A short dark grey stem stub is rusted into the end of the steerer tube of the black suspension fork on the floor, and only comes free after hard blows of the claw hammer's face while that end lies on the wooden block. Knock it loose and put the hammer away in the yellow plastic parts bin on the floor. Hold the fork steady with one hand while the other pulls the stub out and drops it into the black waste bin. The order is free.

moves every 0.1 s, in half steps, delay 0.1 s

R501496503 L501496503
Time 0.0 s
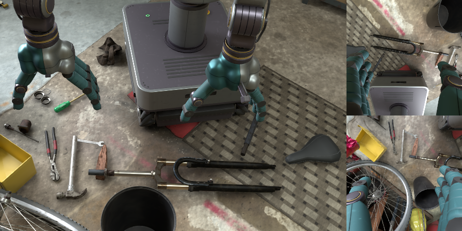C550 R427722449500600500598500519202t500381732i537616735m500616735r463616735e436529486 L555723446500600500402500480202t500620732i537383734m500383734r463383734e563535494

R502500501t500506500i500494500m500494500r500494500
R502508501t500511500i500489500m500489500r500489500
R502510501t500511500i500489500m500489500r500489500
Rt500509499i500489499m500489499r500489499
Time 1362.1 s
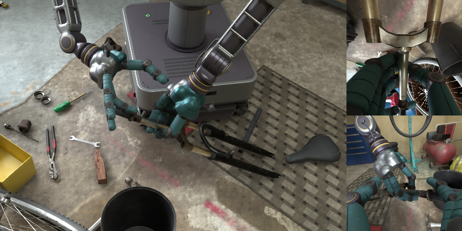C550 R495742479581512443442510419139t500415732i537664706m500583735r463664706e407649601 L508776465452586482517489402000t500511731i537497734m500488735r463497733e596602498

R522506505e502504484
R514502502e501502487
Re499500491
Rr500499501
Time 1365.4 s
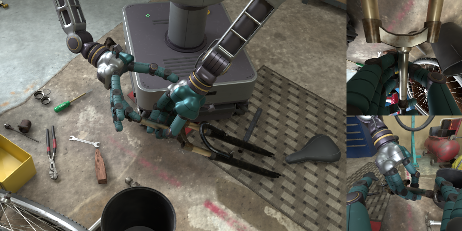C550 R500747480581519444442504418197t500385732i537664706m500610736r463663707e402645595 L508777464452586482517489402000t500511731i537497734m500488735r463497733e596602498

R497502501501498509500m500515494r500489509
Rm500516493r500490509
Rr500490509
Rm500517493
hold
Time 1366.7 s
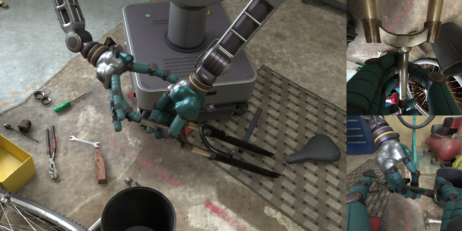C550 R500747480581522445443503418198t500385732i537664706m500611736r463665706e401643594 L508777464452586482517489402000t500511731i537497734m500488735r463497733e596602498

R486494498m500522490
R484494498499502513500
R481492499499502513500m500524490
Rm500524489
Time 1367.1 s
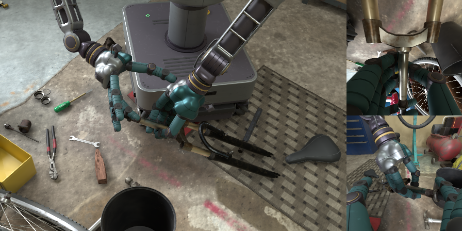C550 R499747480581522446444503417196t500385732i537664706m500609736r463664707e400642593 L507776464452586482517489402000t500511731i537497734m500488735r463497733e596601497

Rm500526489
Rm500526488
Rm500527487r500489509
Rm500527487
Rm500528487r500490508
Rm500530486
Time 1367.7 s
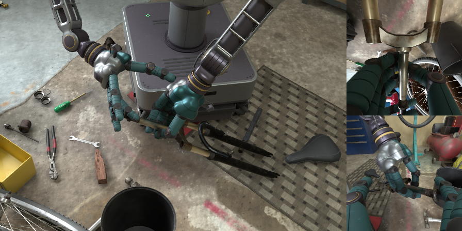C550 R498747480582523447445504417196t500385732i537664706m500609736r463662708e399641592 L507776464452586482517489402000t500511731i537497734m500488735r463497733e595601497

R486496498
R483494499497504514500m500530485
R479494498496504516500m500531485
R476494496495504517500
R476494496495504517500m500532484r500491508
R473494498495504517500m500533484r500492507
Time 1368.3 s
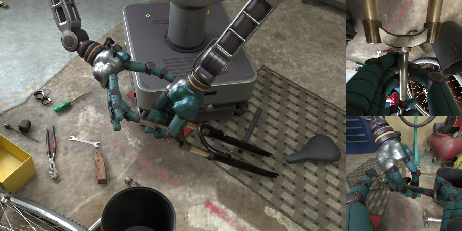C550 R498746480582524447445503416196t500385732i537664706m500609736r463662708e398640592 L507776464451586482517489402000t500511731i537497734m500488735r463497733e595601497

R473492498r500492507
Rm500535483r500492507
hold
Rm500535482r500492507
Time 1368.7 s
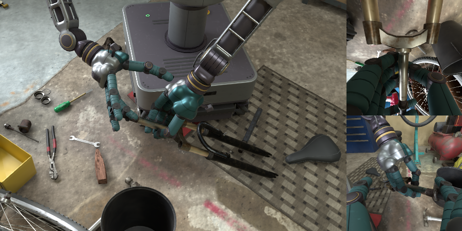C550 R497746480582524449446503416196t500385732i537664706m500609736r463663707e397639590 L506776464451586482517489402000t500511731i537496734m500488735r463497733e595601497

Rm500536482r500492507
hold
Rm500537481
R477496497492508519500
Rm500537481
hold
R476494495494508519500m500537480r500491508
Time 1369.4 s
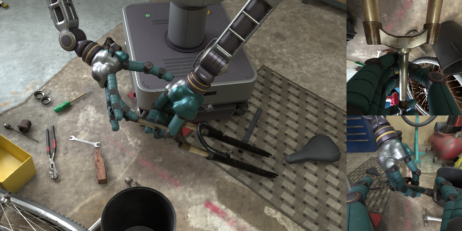C550 R497746480582524449447503415197t500385732i537664706m500610736r463665706e397639590 L506776464451586482517489402000t500511731i537496734m500488735r463497733e595601497

R474494496m500538480
R471494497493508523500
R469496496493506523500m500538480
R469494496493506523500
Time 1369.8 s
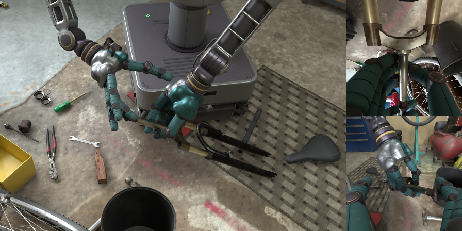C550 R496746480582526449447502415198t500385732i537664706m500611736r463666705e396637590 L506776464451586482517489402000t500511731i537496734m500488735r463497733e595601497

R472496495m500539479
R471496497
R474496496494510521500r500489509
hold
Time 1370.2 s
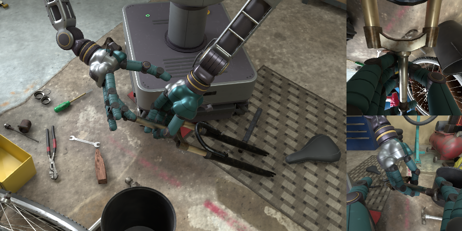C550 R495746480583526450448502415198t500385732i537664706m500611736r463666705e395636589 L506776464451586482517489402000t500511731i537495734m500488735r463497733e595601497

R476496496493510523500m500540478r500488510
R474496496
Rm500540478
Rm500541478
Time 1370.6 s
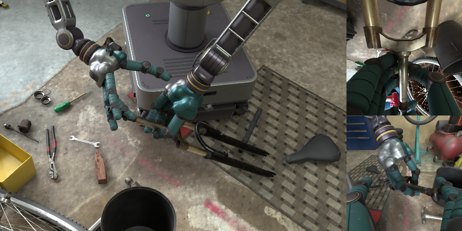C550 R495745480583527450448502415198t500385732i537664706m500611735r463664707e395636589 L506776464451586482517489402000t500511731i537495734m500488735r463497733e595601497

Rr500490508
R472496495r500491508
R469494496m500541477r500491508
R466492495493510523500m500542477r500491508
R466492495
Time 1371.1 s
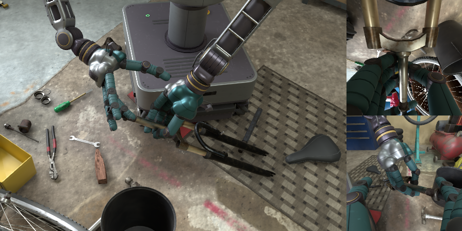C550 R494745480583527451448502414198t500385732i537664706m500611735r463665706e395636589 L506776464451585482517489402000t500511731i537495734m500488735r463497733e595601497

R466492495
R465492496
Rm500543476
R470494494
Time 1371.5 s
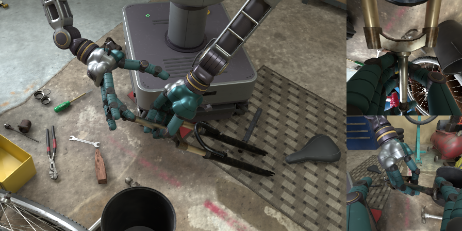C550 R493745480583527452449502414198t500385732i537664706m500611735r463664707e393634588 L505775464451585482518489402000t500511731i537495734m500488735r463497733e594601497

R474496494491512522500m500543476
Rm500543476
Rr500492507
hold
hold
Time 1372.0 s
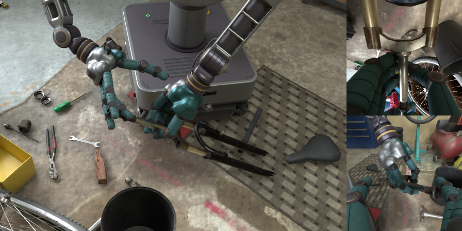C550 R493745480582528451449501414199t500385732i537664706m500612735r463664707e393634589 L506775463451585482518489402000t500511731i537495734m500489735r463497733e595601497

R485498494493512517500m500544476
R493500495492512514500
R502504496494512510500
R506504496495512507500
R510500496497512503500m500540477
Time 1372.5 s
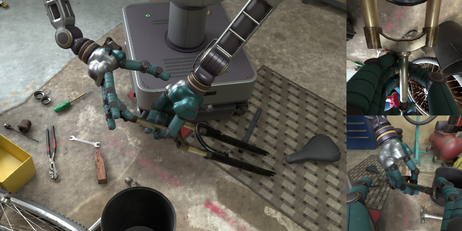C550 R494745480582526449447501415202t500385732i537664706m500615734r463666705e395636590 L507776463451586482518489402000t500511731i537495734m500489735r463497733e595601497

R512496496496510498500t500503500m500517491r500492507
R508490497497508492500t500505500m500497499r500494505
R502486494499508487500t500507500m500489502r500494505
R500482496501506487500t500510500m500485502r500496504
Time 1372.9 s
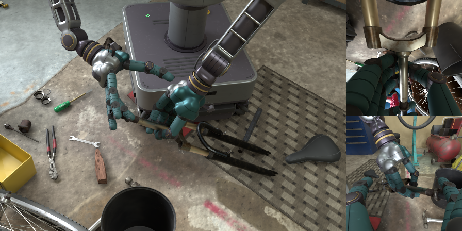C550 R497745480581520446444503417200t500387732i537664706m500616733r463668703e399641594 L508777464452586482517490402000t500511731i537495734m500489735r463497733e596602498

R502484496500504489500t500509500m500488501
Rm500496500
Rt500504500m500496500r500499501
R502494501t500496500i500499501m500496500r500498502
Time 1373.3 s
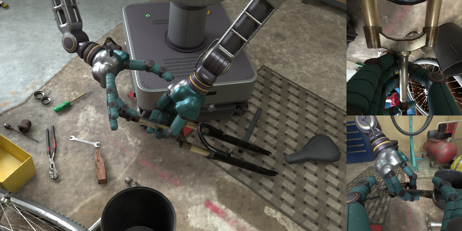C550 R497743479581514443441508419174t500397732i537664706m500600735r463665705e402644595 L508777465452586482517490402000t500511731i537495734m500489735r463497733e597602498

Rt500503502i500493506m500485502r500492507
Rt500513503i500490508m500473503r500490508
R504496500t500517502i500490508m500475502r500490508
R507498499500496500500t500500498i500506495m500511498r500504497
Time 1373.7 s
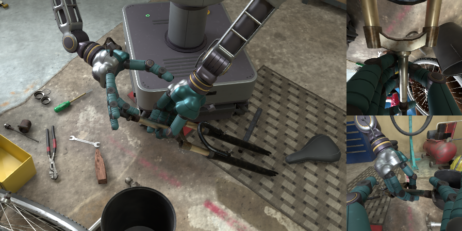C550 R496743479581514443441509420158t500400734i537659711m500586737r463661709e402644596 L508776465452586483517490402000t500511731i537495734m500489735r463497733e597602498

R510500496t500490497i500509493m500525497r500505496
R509500495r500507494
R506500496t500497498m500507498r500500499
R505498498t500494499m500510498r500499500
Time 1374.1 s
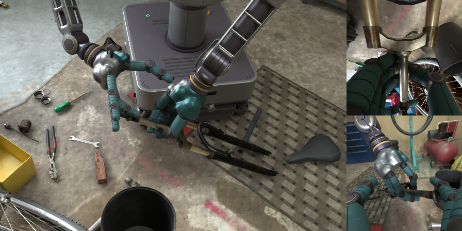C550 R497743478581514443442509419168t500398732i537664707m500594736r463665706e402644594 L508777464452586482517490402000t500511731i537495734m500489735r463497733e597602498

Rt500493500m500516498r500499500
Rt500488501m500523498r500498502
Rt500493501m500527495r500497502
Rm500525494
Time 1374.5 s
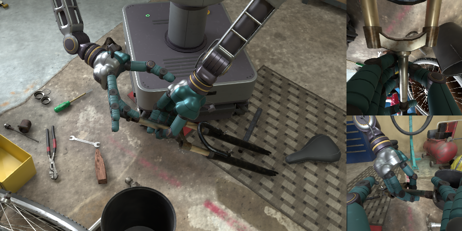C550 R498744478581515443441509419181t500391732i537664707m500601737r463666705e402644594 L508777464452586482517490402000t500511731i537495734m500489735r463497733e597602498

Rt500495500m500521493r500498501
Rt500496499m500520492r500496502
Rt500497499r500496503
Rm500519491
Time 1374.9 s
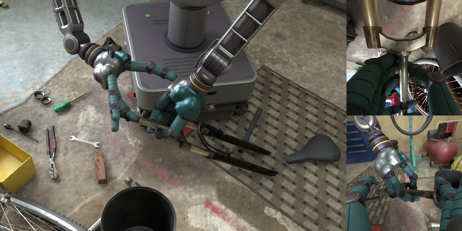C550 R498744478581514443441509419197t500385732i537664707m500611737r463667704e402644594 L508777464452586482517490402000t500511731i537495734m500489735r463497733e597602498

Rr500495503
Rm500520490r500495503
Rr500494503
Rm500521489
Rm500521489r500497500
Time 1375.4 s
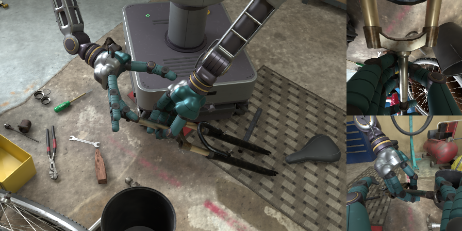C550 R498743478581514443442509419201t500385732i537664707m500613735r463666705e402645594 L508777464452586482517490402000t500511731i537495734m500489735r463497733e597602498

Rr500498500
Rm500517492r500500499
R496498498498498504500m500517492
R496502498499498508500r500502498
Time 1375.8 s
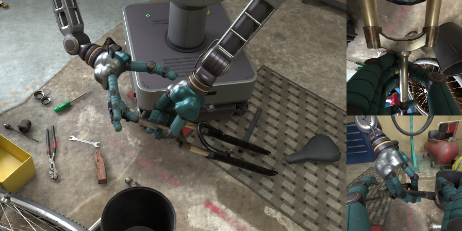C550 R498743478581514444442509419201t500384731i537664707m500613734r463660708e402645593 L508777464452586482517490402000t500511731i537495734m500489735r463497733e596602498

R496506498499498513500
R496508500498498516500r500503498
R496510500499496519500m500517493
R494510500499496519500
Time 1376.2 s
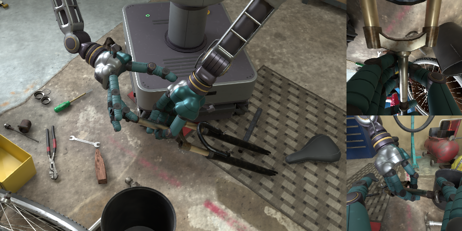C550 R499745479581519444443505418201t500384731i537664707m500614734r463663706e401643594 L508777464452586482517490402000t500511731i537495734m500489735r463497733e596602498

R492510499499496519500r500499501
R492508499499498517500r500498502
R492506499500498515500m500514494r500498503
Rm500513494
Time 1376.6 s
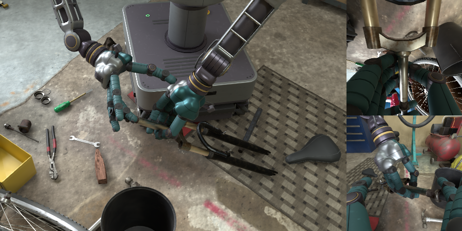C550 R499747479580524445443501418202t500384731i537664707m500616734r463665705e400642593 L508777464452586482517490402000t500511731i537495734m500489735r463497733e597602498

Rm500513495r500494506
Rm500513494r500498503
Rm500513494r500496504
Rm500513494r500495505
hold
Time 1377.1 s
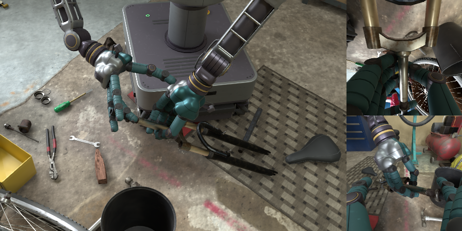C550 R498748479580525445444500417201t500384731i537664707m500613735r463668702e399641593 L508777464452586482517490402000t500511731i537495734m500489735r463497733e596602498

Rr500493507
R494500498500498511500r500492508
R492502499499498513500
R489504500499496517500r500493507
R487506499499496519500
R488504497499496519500r500493506
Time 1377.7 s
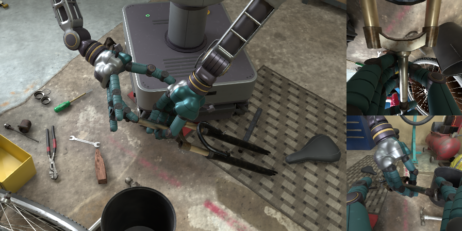C550 R498748479580527446444499417198t500384731i537664707m500610736r463668703e398640593 L508777464452586482517490402000t500511731i537495734m500489735r463497733e596602498

R486504498499498517500m500518492r500493507
R486502498m500519492r500491508
R486502498499500517500r500490508
R488502497m500521491r500489509
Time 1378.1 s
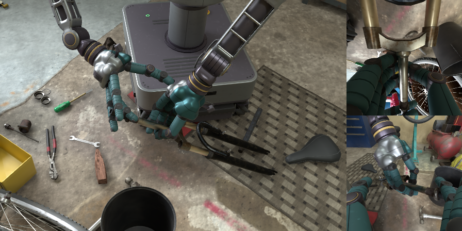C550 R497748479580528447445498417197t500384732i537664707m500609736r463666705e397639592 L508777464451586482517490402000t500511731i537495734m500489735r463497733e596602498

hold
Rm500522490r500491507
Rm500523490r500491508
hold
Rm500525489r500491508
R486502497r500492507
R484500498m500526488r500492507
R482500497499500519500m500527488
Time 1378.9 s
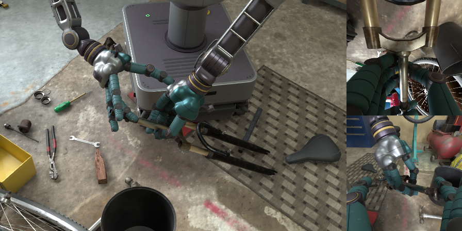C550 R497748479580528447445498417196t500384732i537664707m500609736r463664707e397639592 L508777464452586482517490402000t500511731i537495734m500489735r463497733e596602498

R480498496
R478498495499500519500m500528487
R477500497m500528487
R477500497m500529486
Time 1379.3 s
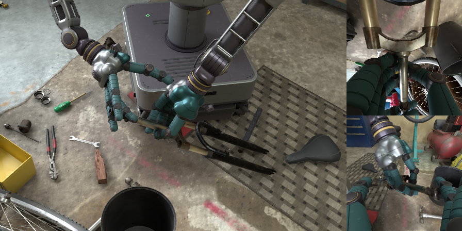C550 R496748479580529448446498416197t500384732i537664707m500609736r463664706e396638591 L507776464451586482517490402000t500511731i537495734m500489735r463497733e596602498

R480500496496502520500
Rm500530486
hold
Rm500531485
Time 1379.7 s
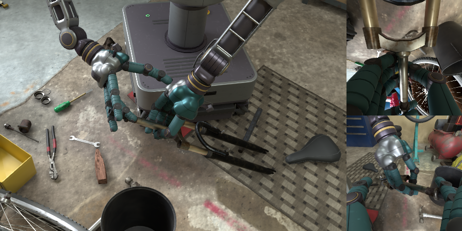C550 R496748479581529449447498415197t500384732i537664707m500610736r463664706e396637590 L507776464451586482518490402000t500511731i537495734m500489735r463497733e595601497

Rm500531485
Rm500532484
R480502496
R478502495497504523500m500533484
R476500496496502524500
R474500496496502524500m500534483r500491508
R470500494496504526500
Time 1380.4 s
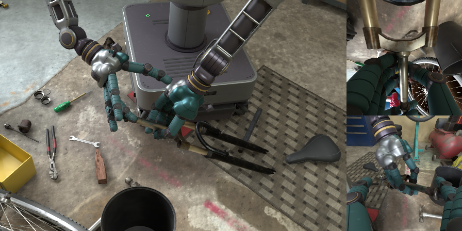C550 R496747480581530449448498415197t500385732i537664707m500610736r463665706e395636589 L507776464451586482518490402000t500511731i537495734m500489735r463497733e595601497

R470502494m500534482
R470500494m500535482
hold
Rm500538481
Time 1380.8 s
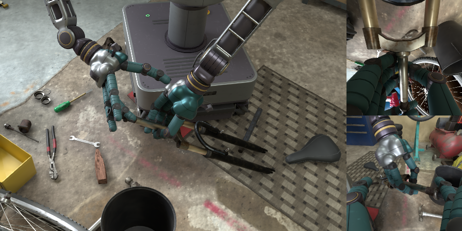C550 R495747479581531450448498415195t500385732i537664707m500608736r463665706e394635588 L506776464451586482518490402000t500511731i537495734m500489735r463497733e595601497

R474502496494506526500
Rm500539480r500490508
Rm500540479
Rm500541479
Rm500541479r500492507
R471500492m500541479
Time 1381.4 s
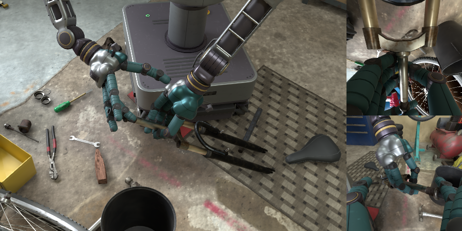C550 R495747480581531450449498414197t500384732i537664707m500609736r463663707e394635588 L506776464451585482518490402000t500511731i537495734m500489735r463497733e595601497

R469498492m500541478
R465496490m500541478
R464496492495508524500m500542478r500491508
R464496492
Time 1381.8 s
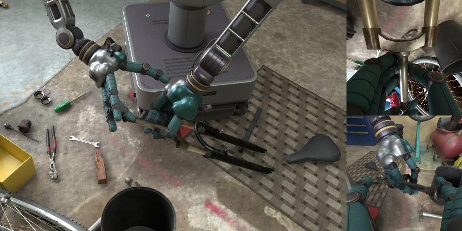C550 R494747479582531451449499414197t500385732i537664707m500610736r463664706e394634587 L506776464451585482518490402000t500511731i537495735m500489735r463497733e595601497

R464496492m500542477
Rm500542477
hold
Rm500543476
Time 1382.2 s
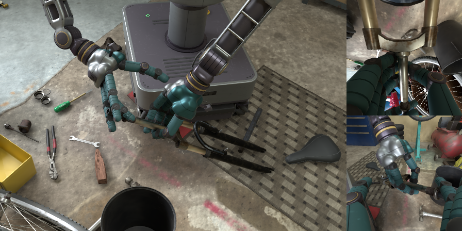C550 R494746479582531452450499413198t500384732i537664707m500610736r463665706e393633586 L505775463451585482518490402000t500511731i537494735m500489735r463497733e595601497

Rm500544476
hold
Rm500545475
hold
R466498493
R463498491491510527500m500546474
R460498492r500490508
R459496490490512529500
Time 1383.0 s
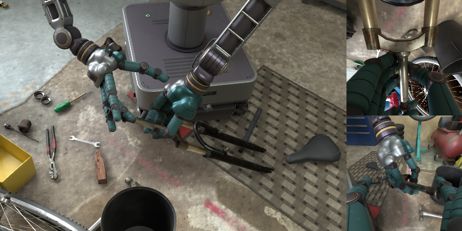C550 R493746479582531453450499413197t500384732i537664707m500610736r463664707e392633585 L505775463451585482518490402000t500512731i537494735m500489735r463497733e595601497

R458496491490512529500
R456496491r500493506
Rm500547473r500493506
Rm500548473
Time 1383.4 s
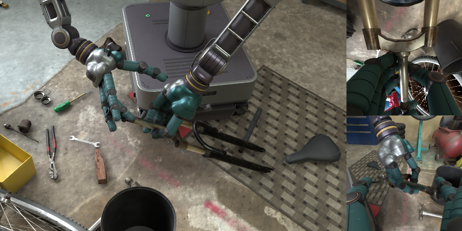C550 R492746479583532454452499412197t500384732i537664707m500609736r463661709e391631584 L505775463451585482518490402000t500512731i537494735m500489735r463497733e594601497

Rr500494505
R469498492r500495504
Rr500496504
R470498490m500549473
